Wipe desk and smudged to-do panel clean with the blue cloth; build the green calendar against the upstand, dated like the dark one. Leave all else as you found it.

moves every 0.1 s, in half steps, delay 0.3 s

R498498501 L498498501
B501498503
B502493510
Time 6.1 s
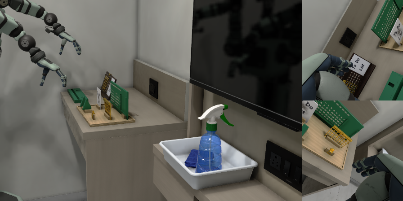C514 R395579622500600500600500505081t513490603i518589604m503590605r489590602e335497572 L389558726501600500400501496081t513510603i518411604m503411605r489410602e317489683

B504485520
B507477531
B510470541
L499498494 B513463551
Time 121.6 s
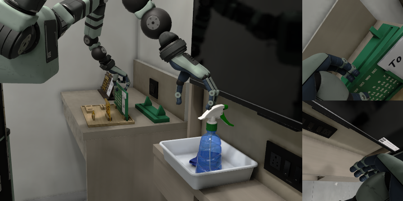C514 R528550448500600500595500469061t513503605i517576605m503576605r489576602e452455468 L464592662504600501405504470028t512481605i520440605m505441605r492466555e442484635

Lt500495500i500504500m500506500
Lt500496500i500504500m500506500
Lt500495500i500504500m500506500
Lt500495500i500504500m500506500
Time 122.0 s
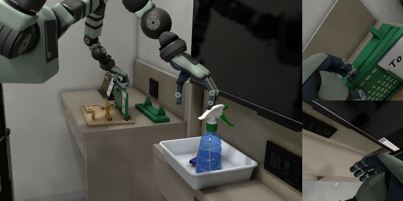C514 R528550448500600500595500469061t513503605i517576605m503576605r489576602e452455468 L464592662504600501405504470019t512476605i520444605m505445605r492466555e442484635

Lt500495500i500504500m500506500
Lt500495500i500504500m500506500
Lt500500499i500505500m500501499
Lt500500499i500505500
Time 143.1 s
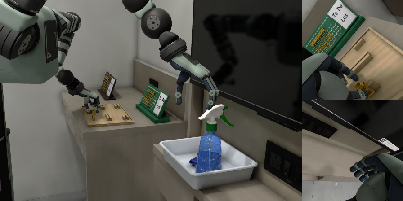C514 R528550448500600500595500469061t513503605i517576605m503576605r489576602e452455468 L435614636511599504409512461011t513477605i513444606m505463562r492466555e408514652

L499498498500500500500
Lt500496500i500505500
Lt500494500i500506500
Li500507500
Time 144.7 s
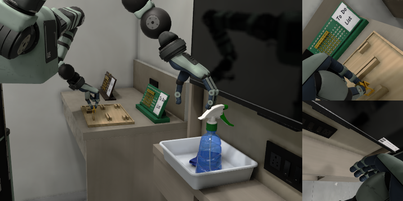C514 R528549448500600500595500469061t513503605i517576605m503576605r489576602e452455468 L436606638510599504409511461000t513470604i514455605m505463559r492466553e413508652

L571418539498498510500t501489496i501510496m500500498r500500498e599392391
L578426544497498512500m500500498r500500498e590416382
L588442547497498512500
L597458551497496514500
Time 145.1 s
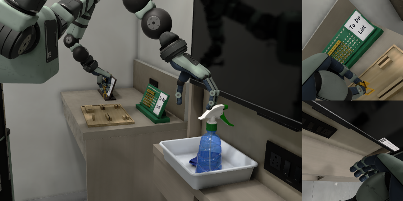C514 R528550448500600500595500469061t513503605i517576605m503576605r489576602e452455468 L450588645504600502409504460000t513470604i515456605m505463555r492466550e434483639

L600476554496496515500m500499498r500499498
L603488555495496513500
L604496557497496512500
L603498555497496512500
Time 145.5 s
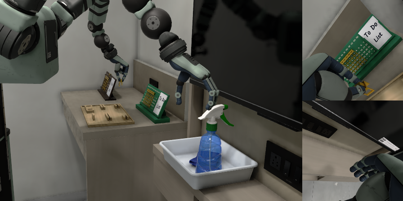C514 R528550448500600500595500469061t513503605i517576605m503576605r489576602e452455468 L468578655494600499409494459000t512469604i514456605m505463554r492466549e450471617

L603498555497498512500
L603498555497498512500
L600502554497498514500
L581510545499498512500
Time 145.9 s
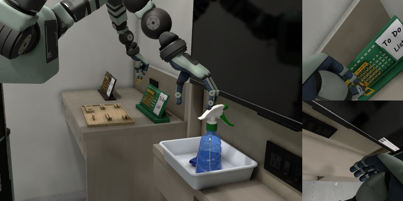C514 R528550448500600500595500469061t513503605i517576605m503576605r489576602e451455468 L490577667484599495411484457000t512469604i514456605m505462552r492465547e458476614

L552526530e500566539
L523526514500498500500
L505512502
L498500496
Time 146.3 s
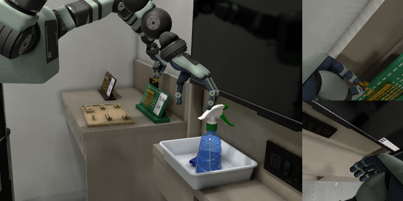C514 R528550448500600500595500469061t513503605i517576605m503576605r489576602e451455468 L508579677475597493414474456000t512469604i514456605m505462552r492465547e461491621

hold
hold
hold
L498506501499498507500
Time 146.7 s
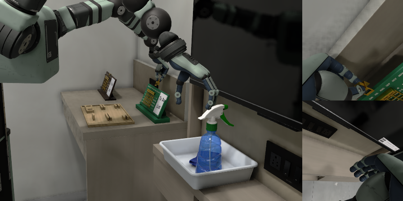C514 R528550448500600500595500469061t513503605i517576605m503576605r489576602e451454468 L510582678475597492414474456000t512469604i514456605m505462552r492465547e460496624

L499514503497494512500
L496518502
L495516498500498504500
L491514495
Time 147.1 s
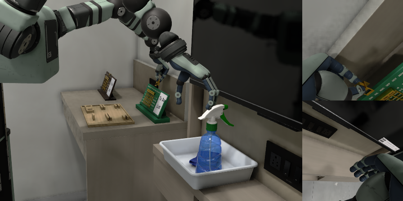C514 R528550448500600500595500469061t513503605i517576605m503576605r489576602e451454468 L510584679472596491415471455000t512469604i514456605m505462552r492465547e461497625

L490514493
L490516493
L491514495
L494508496
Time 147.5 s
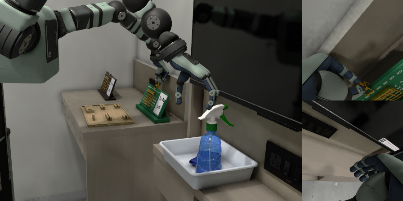C514 R528550448500600500595500469061t513503605i517576605m503576605r489576602e451454468 L509587679469595490417468454000t512469604i514456605m505462552r492465547e461501626

hold
hold
Lt502492498i502508497r500499500
Lt501497499i501503499
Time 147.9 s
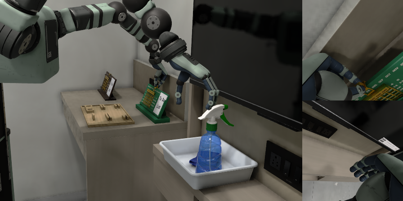C514 R528550448500600500595500469061t513503605i517576605m503576605r489576602e451454468 L508590678469595490417468454000t512469604i514456605m505462552r492465547e461502625

Lt500501500i500499500r500501500
Lr500501500
Lt500501500i499499500
Lt500501500
Lt500503500i499497500
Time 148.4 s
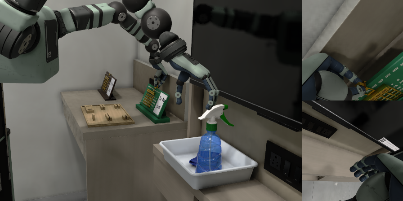C514 R528550448500600500595500469061t513503605i517576605m503576605r489576602e451454468 L508590678469595490417468454000t512470604i514454605m505462552r492465547e461502625

Lt500508500i499490500m500501502r500500502
Lt501513500i499485499m500500504r500501505
Lt500510500i499488500m500501504r500500506
Lt500504500i499494500m500501507r500501505
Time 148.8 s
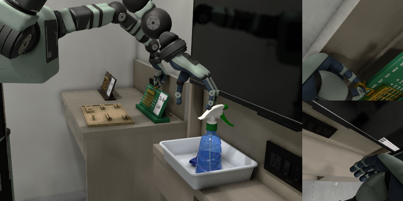C514 R528550448500600500595500469061t513503605i517576605m503576605r489576602e451454468 L508590678469595490417468454002t512472604i513453605m505462552r492465547e461502625

Li500499500m500501506r500500504
L499494498501500497500m500500502
L499480498503500488500m500500502
L496462495506500480500m500500502r500500501
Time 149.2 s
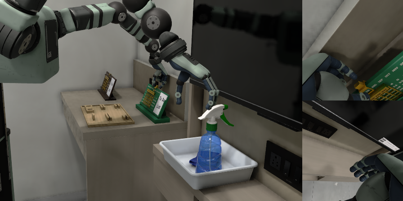C514 R528550448500600500595500469061t513503605i517576605m503576605r489576602e451454468 L508590678469595490417468454018t512482604i512440605m505463558r492466553e461502625

L475448483506504480500m500500502
L448444466504508485500
L422460451504512485500
L410488443504514483500
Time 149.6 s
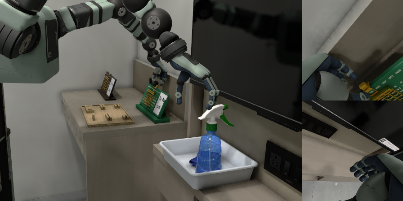C514 R528550449500600500595500469061t513503605i517576605m503576605r489576602e451454468 L508586678478597493414478453017t512481604i513440605m505464561r492466555e461497624

L423538453501510487500
L449582468499508492500
L464610478499506494500
L473614483500504496500
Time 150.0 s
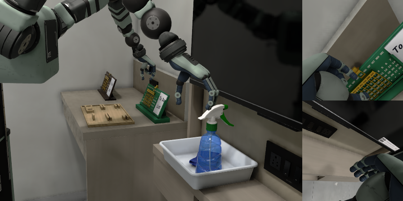C514 R528550448500600500595500469061t513503605i517576605m503576605r489576602e451454468 L493580668489599498409489460017t512481604i513440605m505463562r492466555e457480619

L476606484500502496500
L478598485500502496500
L484576489
L493558494
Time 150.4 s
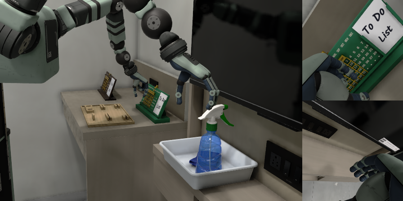C514 R528550449500600500595500469061t513503605i517576605m503576605r489576602e452455468 L487602664493600498407493464017t512481604i513440605m505463562r492466555e458491625

L507538501
L518526505
L527512508
L535502511
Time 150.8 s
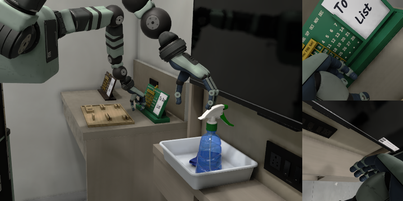C514 R528549448500600500595500469061t513503605i517576605m503576605r489576602e451454468 L485618663495600498407495464017t512481604i513440605m505463562r492466555e458505630

L541502515i499492502
L543502514i499490502
L539502514i499489502
L535502511i499487502
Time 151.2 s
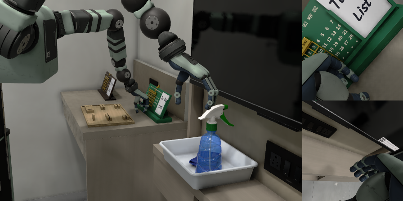C514 R528549448500600500595500469061t513503605i517576605m503576605r489576602e452455468 L490620665495600498407495464014t512481604i513447604m505463562r492466555e459510630

L523502507i499487502
Li499487502
Li499489501
Li499489501
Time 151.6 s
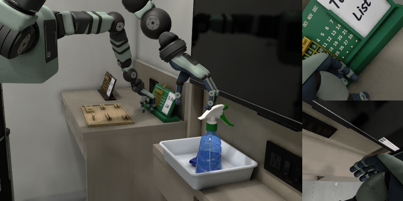C514 R528550448500600500595500469061t513503605i517576605m503576605r489576602e452455468 L498620668496600498407495464015t512481604i513444605m505463562r492466555e459513629

hold
L503502501i499491500
L508502503i499492500
L513502505
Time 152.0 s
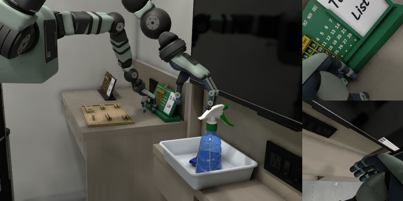C514 R528550448500600500595500469061t513503605i517576605m503576605r489576602e452455468 L498620668496600498407495464017t512481604i513440606m505463562r492466555e460513629

L518502505i499493500
L515500504
L512500501i499494499
hold
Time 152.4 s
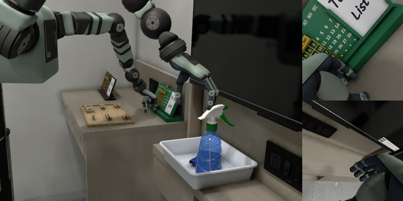C514 R528550448500600500595500469061t513503605i517576605m503576605r489576602e452455468 L500620669496600498407495464018t512481604i512438606m505463562r492466555e460514629

Li499493500
hold
L500498500i499491501
L487482495
L474460490i500491501
